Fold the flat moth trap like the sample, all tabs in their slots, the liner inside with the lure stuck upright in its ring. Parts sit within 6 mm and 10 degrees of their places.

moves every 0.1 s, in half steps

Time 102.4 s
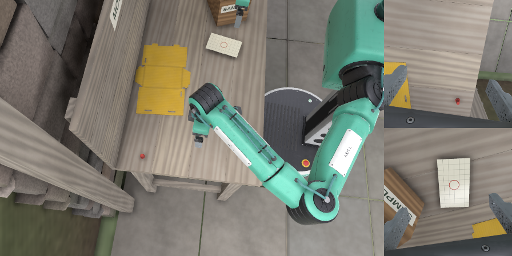C570 R549740456501600500481500402110e587697541 L510732333500600500481500402110e577690269

R502498502 L502498502
B500504499
B499513497
B497526495
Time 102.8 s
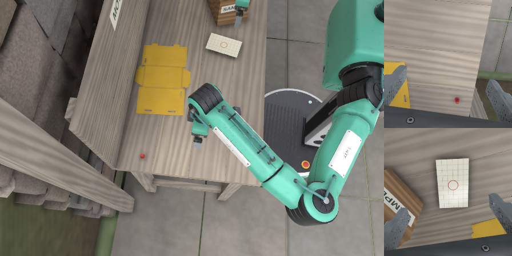C570 R549740455501600500480500402110e587697539 L509731332500600500480500402110e576690267

B496538493
B495548490
R502498494 B495557488
B494562487
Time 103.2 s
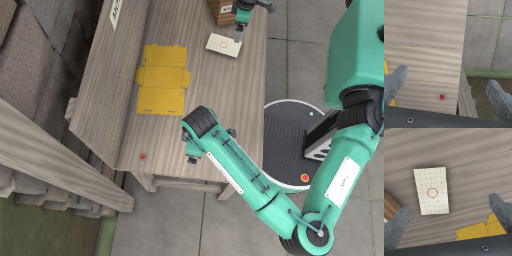C570 R548740436501600500477500403110e589697522 L504732314500600500477500403110e570690250

B494564487
B494564487
B495559488
B495554489
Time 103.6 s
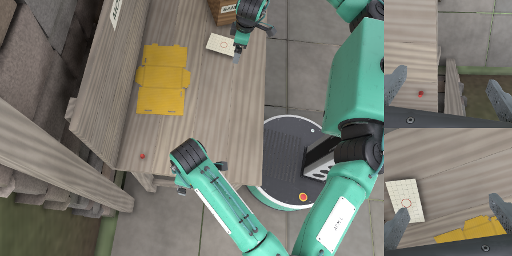C570 R546739413501600500474500404110e590697498 L498732293500600501474501404110e561690227

B496545491
B496535493
B497523496
B499510498
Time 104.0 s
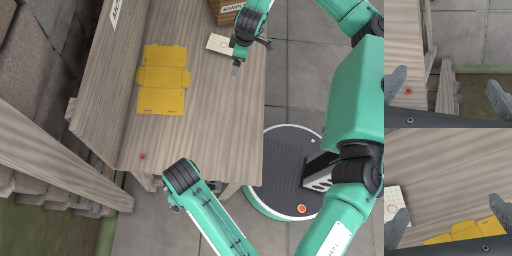C570 R545740402501600500472501404110e591697484 L494732282500600501472501404110e555690213

hold
hold
hold
hold
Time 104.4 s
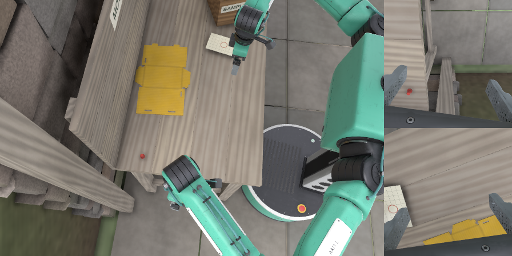C570 R545740403501600500472500404110e591697484 L494732284500600500472500404110e555690213

hold
hold
hold
hold
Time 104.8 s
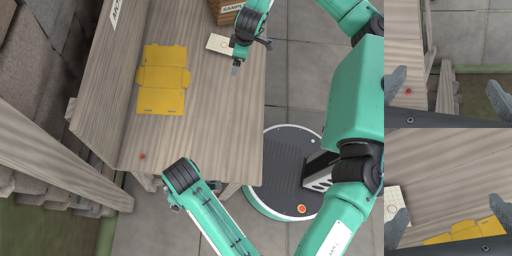C570 R545740402501600500472500404110e590697483 L494732283500600500472500404110e555690213

hold
R505496526500500500496
R507496552500502500500
R508512576
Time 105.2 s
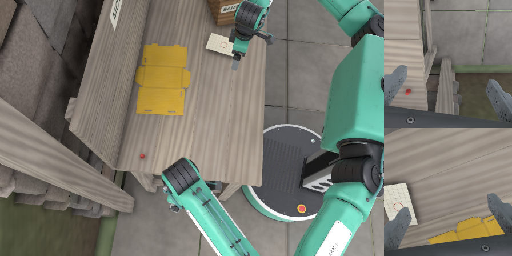C570 R545739409501600500471500404106e594697487 L494732283500600500472500404110e555690213

R511532586
R511544588500502502500
R509548588
R509552586
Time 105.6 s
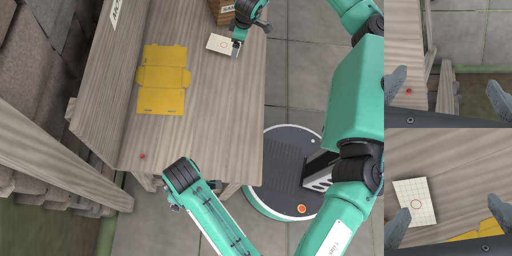C570 R547749428500600500470500405106e608703496 L494732283500600500472500404110e555690213

R509554582e560520529
R509556582502502500500
R509556580
R508560578
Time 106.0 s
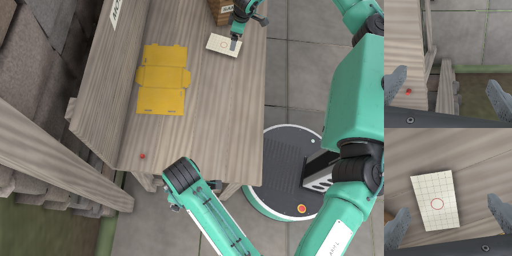C570 R548762445500600500470500405106e621708502 L494732283500600500472500404110e555690213

R508562574
R507558558500502500500
R506548538
R503526518
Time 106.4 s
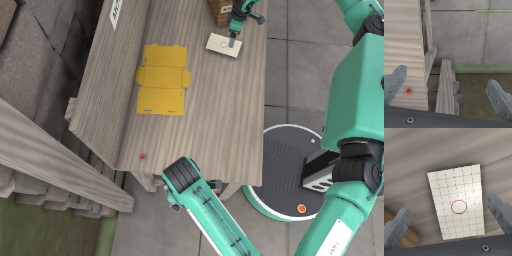C570 R549774456501600500469500405106e629712504 L494732283500600500472500404110e555690213

R502506506
R500498500
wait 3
R504496498
hold
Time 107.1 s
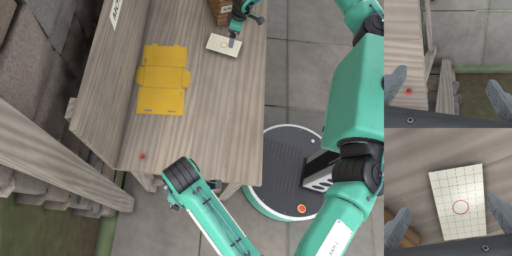C570 R549774456500600500469500405106e630712504 L494732283500600500472500404110e555690213

hold
hold
R504514494
R503532488
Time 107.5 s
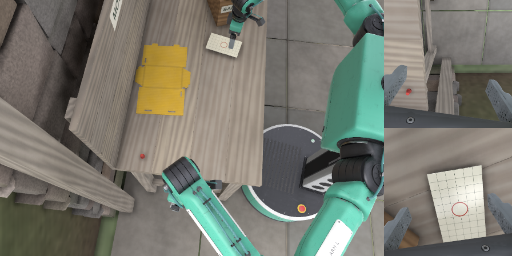C570 R549776455500600500469500405106e630713504 L494732283500600500472500404110e555690213

R505544482500502500500
R505548482
R505544484
R503536488e490510497
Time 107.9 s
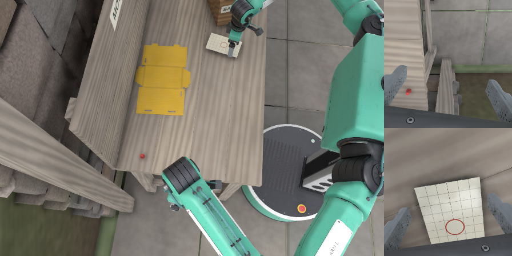C570 R550785451500600500468500405106e628717503 L494732283500600500472500404110e555690213

R502522494500500502500e490500497
R502512498e492502496
hold
hold
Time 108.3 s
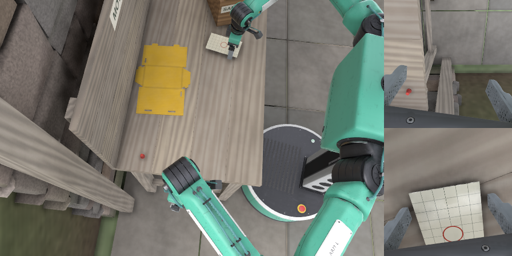C570 R550788451500600500468500405106e627717503 L494732283500600500472500404110e555690213

hold
R502498500500500500481
hold
hold
hold
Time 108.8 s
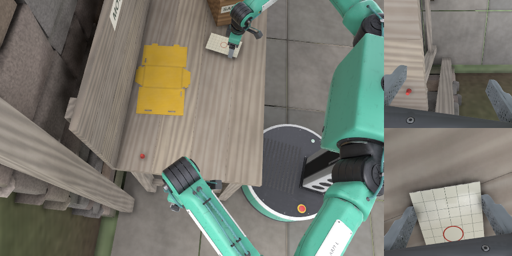C570 R550788451500600500468500405089e627717503 L494732283500600500472500404110e555690213

R502492500
R502480500
R500468500 L502496502500508498460
R494462496500498500500 L498490504498520494460
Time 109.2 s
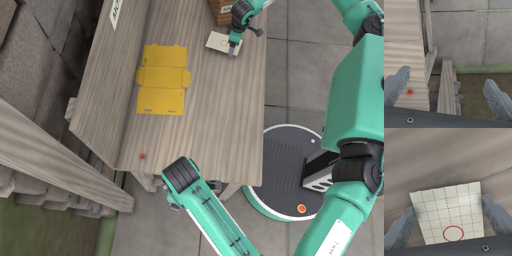C570 R550783451500600500468500405089e627716503 L494731284501600500468500405091e555690213

R477460487500496500500 L489494517495534490460
R454464475500492500500 L476508531493544488460
R434472466500488500500 L462528544491550486474
R421476456500488500500 L453542555491550486500
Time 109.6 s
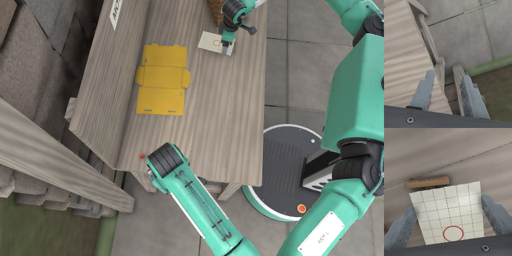C570 R539777445500600500474500403089e617714500 L488735291510599493439500421036e546688223

R413480453500490500500 L449552561491546490500e433496588
R411484451500492502500 L447558561490542493500
R413488453500492502500 L447560559490538495500
R413490453500490500500 L447564561492538494500
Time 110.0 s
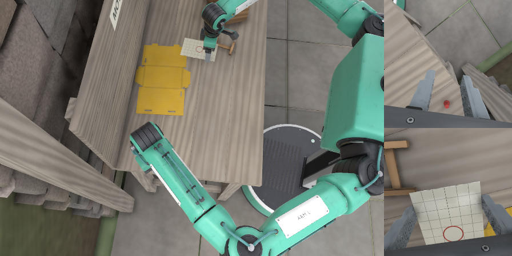C570 R519774435500600500481500402089e599714490 L476748304513598482418500443036e532689241

R413494453500490500500 L445566561490538495500
R415496453500492502500 L445568559490538497500
R417498455500492502500 L447568557490540497500
R419500457500492502500 L449568555488542499500e468530610
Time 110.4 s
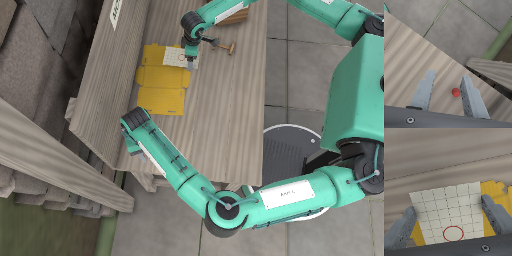C570 R501774424501600500487500401089e582714476 L464763317510595471405501470036e523696262

R425504458500490502500 L451570553486544499500
R434510464500488502500 L453566547486548501500
R450512473500490502500 L464556534486548501500
R471510486500492502500 L479536519488540503500
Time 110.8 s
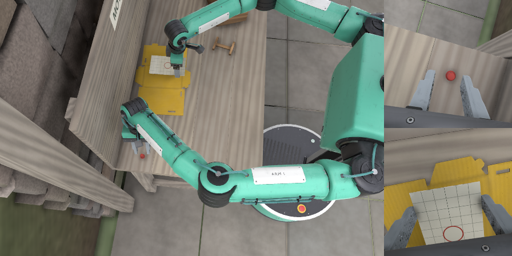C570 R487776417501600500495500400089e572715462 L455777326500592460400501503036e519703282

R490506495500494502500 L492518506492526502500
R500502498 L500506500496512502500
hold
hold
hold
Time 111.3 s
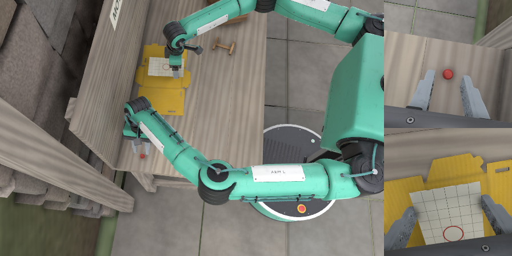C570 R486777417500600500497500400089e571716460 L454779326495591458401500512036e519704284

hold
hold
L504494498
hold
L504496500
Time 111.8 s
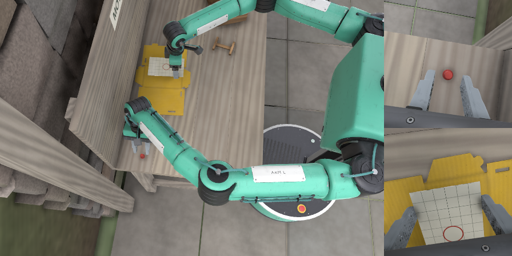C570 R487777417500600500497500400089e571716460 L454778326495591458401500512036e519704283

hold
hold
R498510496 L502506498
R494524492 L502516498
R489536487 L500524496
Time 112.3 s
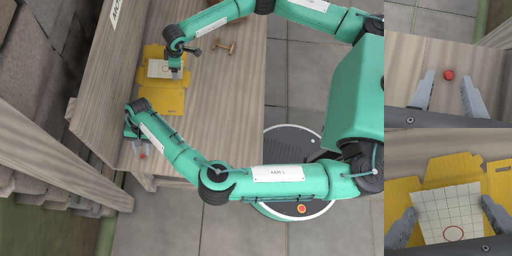C570 R485780416500600500497500400089e570717458 L454781326495591458401500512036e519705283

R487540487 L498526496
R487540485 L498526496
R489536489 L502526496
R496526492 L502518498e501508514
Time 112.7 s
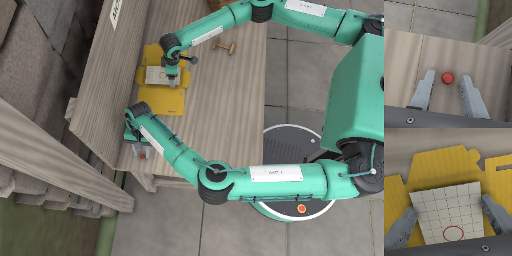C570 R482789413500600500497500400089e567721453 L453787325495591458401500512036e519708284

R500514498 L502510500e501506514
R502506500 L502502502
hold
R502502500 L502500498
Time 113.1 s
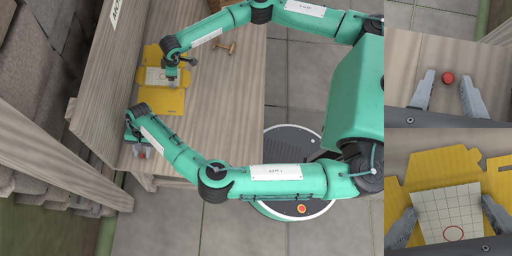C570 R482790413500600500497500400089e567722452 L453788325495591458401500512036e519709285

R502500500
hold
hold
R502500500500500500511 L504498502500500500475
hold
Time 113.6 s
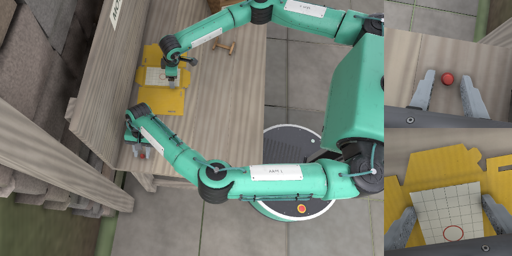C570 R482790413500600500497500400100e567722452 L453788325495591458401500512034e519709285

L502498500
R504500500
R504492500 L502494500500500500497
R504476500 L502488500
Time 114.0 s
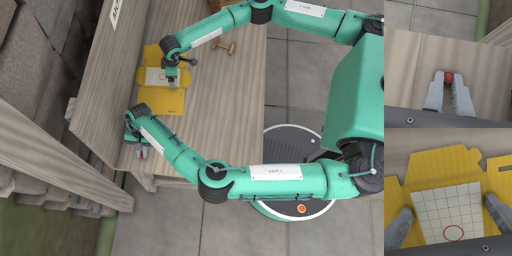C570 R482790413500600500497500400100e567722452 L453788325495591458401500512012e519709285

R502460502500506500500 L504480500
R502454504500516502500 L504474500
R502462506500530500500 L502472500
R501474512500546500500 L502478500
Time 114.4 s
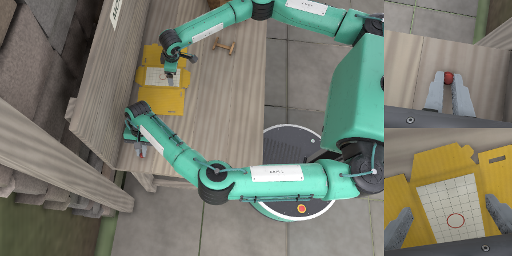C570 R482782414500600500485500401100e567718453 L453783325495591458401500512012e519707284

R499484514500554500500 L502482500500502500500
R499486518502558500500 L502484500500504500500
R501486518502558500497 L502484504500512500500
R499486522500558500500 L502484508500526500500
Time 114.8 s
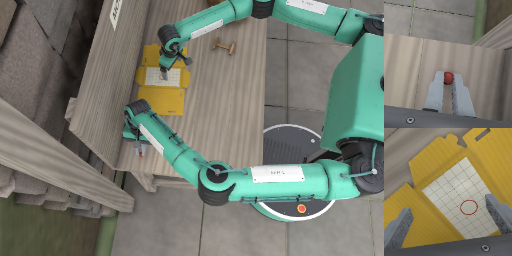C570 R481779417500600501446501416098e568717454 L453780325494591458401500516012e519705283

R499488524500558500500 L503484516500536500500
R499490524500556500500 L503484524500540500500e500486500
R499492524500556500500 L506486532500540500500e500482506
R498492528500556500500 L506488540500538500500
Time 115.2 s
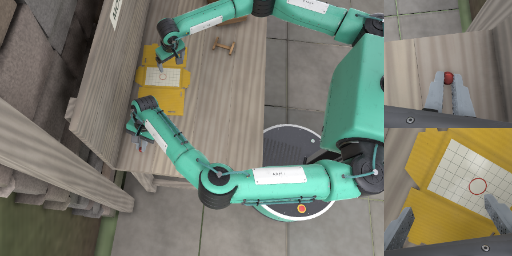C570 R481778422501600501416501446097e568716456 L454778330482591462410500543012e520701281

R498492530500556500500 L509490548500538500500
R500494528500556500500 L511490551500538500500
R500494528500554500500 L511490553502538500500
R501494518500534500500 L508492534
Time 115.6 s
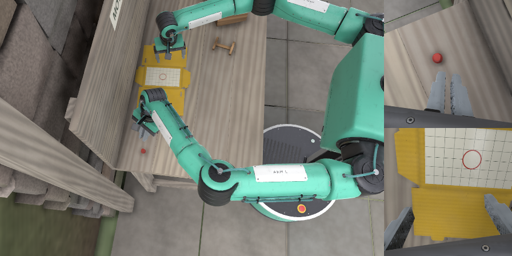C570 R480777428501600500401501484097e569716457 L455776341472591468425500566008e520699283

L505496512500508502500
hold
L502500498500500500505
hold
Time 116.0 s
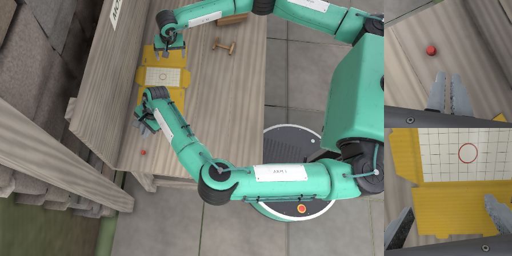C570 R480776429502600500401502489097e569716457 L455776342471591469428500569012e520699283

hold
R502492502500516500500 L502496498500494500523
R502486504500532500500 L504494496500488500500
R502482506500544500500 L504494494500484500500
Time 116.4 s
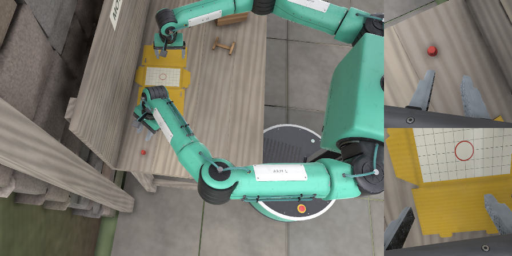C570 R479775430502600500400502501097e569715457 L455775342472591468425500566036e519699283

R501484510500550500500 L501496490500482500500
R499488516500552500500 L501498486500480500500
R499492520500554500500 L501500484500478500500
R499496524500554500500 L501502482500480500500
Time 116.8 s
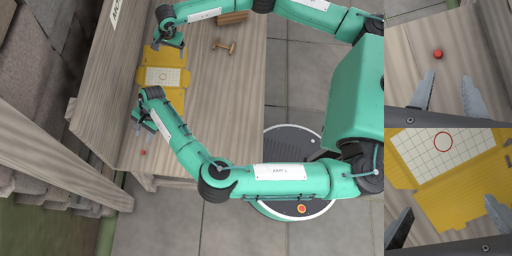C570 R479773433502600499408502539097e569714458 L455775339477591465416500554036e519700284

R500498526500552500500 L501504480500480500500
R500502526500552500500 L499506478500480500500
R498506526500552500500 L499508478500480500500
R498508528500554500500 L499508478500480502500
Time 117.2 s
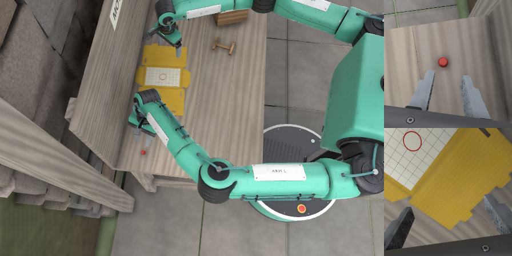C570 R478774439502600498430502571097e569715458 L455777335483591462409500541036e519702284

R498508526500554500500 L501508480500480502500
R499510524500552500500 L501510480500480500500
R499512522498552500500 L501510482500480500500
R499514520500554500500 L501512486500480500500e499510518
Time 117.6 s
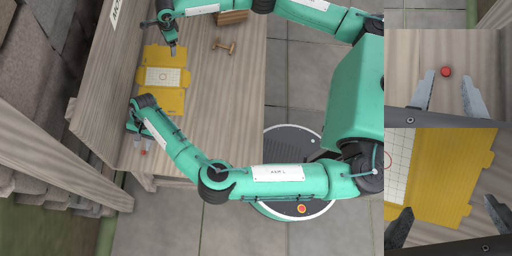C570 R477776444501600497463503593097e570716458 L454780331489591460404500527036e519704284

R501514516500552500500 L501510488500480500500
R503512510500548502500 L502512492500482500500
R502512506500544502500 L504518494500484500500
R502504502500526500500 L504526498500490500500
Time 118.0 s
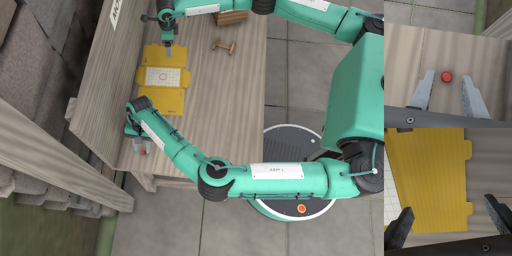C570 R476780447500600497498503600097e570718459 L454783329494591458401500513036e519706286

R502500500 L504532498
L502524500
L502512500
L502502500
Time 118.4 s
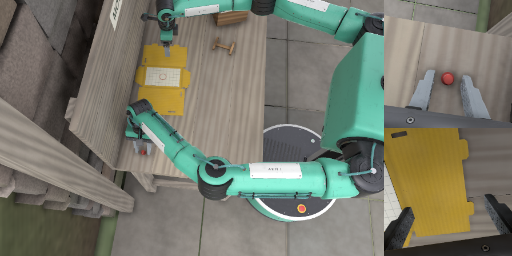C570 R476780447500600497502503600097e570718458 L454788329495591458401500512036e519710288

hold
hold
hold
L504498500500500500474
hold
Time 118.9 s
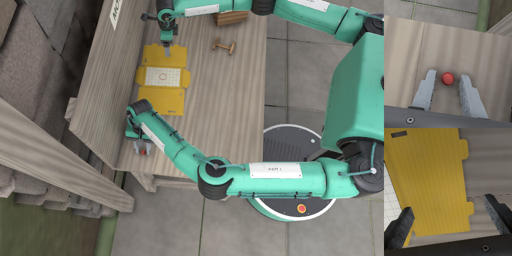C570 R476780447500600497502503600097e570718458 L454789329495591458401500512021e519710288

hold
L502498498500500500497
R504496500 L502494498
R504492500 L502482500
R504486500 L502466500
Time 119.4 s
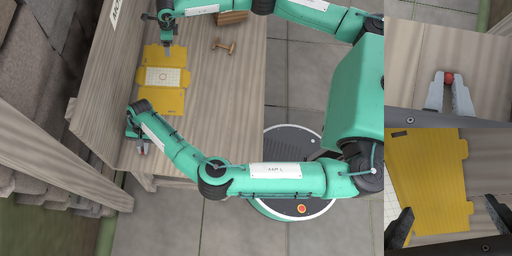C570 R476779447500600497502503600097e570718458 L454787329495591458401500512012e519709287

R504482498 L502458500500508502500
R502480500 L502460504500520500500
R502480500 L503468512500534500500
R502484500e491498488 L501478524500544500500e500478498
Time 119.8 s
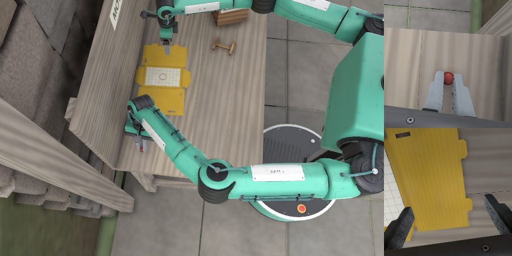C570 R476776447500600497502503600097e570716459 L454780330489591459403500525012e519705284

R504488500 L504482538500548500500
R504488500 L509482548500548500500
R502488500 L511484559500550500500
L514486565500548500500
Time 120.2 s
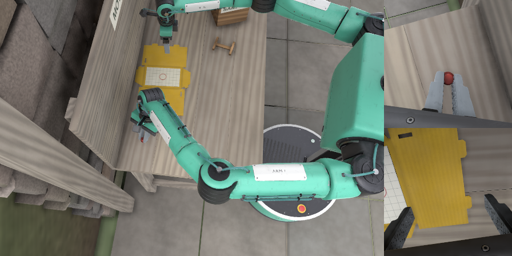C570 R476774447500600497502503600097e570715459 L455776340476591466419500558012e519700284

R502494500 L514490575500550500500
L517490583500550500500e500494538
L517492587500548500500e501494546
R504500498 L519492591500548500500
